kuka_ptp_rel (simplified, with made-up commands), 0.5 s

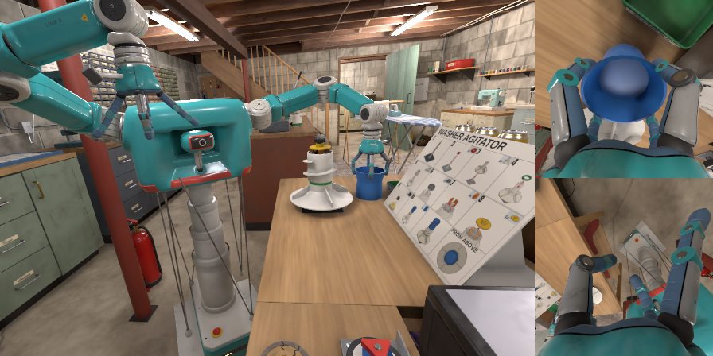R joints 109 50 -69 92 114 -103 -108, 437 -131 336, 1 0 -100, -100 4 -1, 31, tips 0 -22 124, 92 0 113, 0 22 123, -95 0 110. L joints 55 106 -71 100 104 -69 -126, 359 579 98, 0 0 -100, 67 74 0, 94, tips 0 55 124, 53 0 123, 0 -53 123, -53 0 123. Torso joints 386. Base. Camera 1003 -114 380, -88 37 -30, 41 91 -8

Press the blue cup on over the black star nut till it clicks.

L: PTP_REL {A1 2.12, A2 1.45, A3 2.27, A4 0.57, A5 1.18, A6 -4.37, A7 2.07}
L: GRIP(79.2)
